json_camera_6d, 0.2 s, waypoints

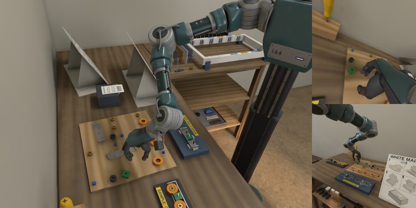R -70 198 845, -3 80 60, -99 -10 9, 34, tips 15 22 124, 24 71 126, 6 71 125, -10 41 66, -21 39 60. Base. Camera 754, 4 -80 -60
{"arm": {"position": [-0.070, 0.198, 0.845], "rotation": [-0.134, 0.596, -0.791, -0.991, -0.104, 0.089], "gripper": 0.034, "thumb": [0.015, 0.022, 0.124], "index": [0.024, 0.071, 0.126], "middle": [0.006, 0.071, 0.125], "ring": [-0.010, 0.041, 0.066], "little": [-0.021, 0.039, 0.060]}, "base": [0.000, 0.000, 0.000]}

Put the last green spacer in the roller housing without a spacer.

{"arm": {"position": [-0.103, 0.219, 0.831], "rotation": [-0.228, 0.582, -0.781, -0.973, -0.166, 0.161], "gripper": 0.034, "thumb": [0.015, 0.023, 0.124], "index": [0.024, 0.071, 0.126], "middle": [0.006, 0.071, 0.125], "ring": [-0.010, 0.041, 0.066], "little": [-0.021, 0.039, 0.060]}, "base": [0.000, 0.000, 0.000]}
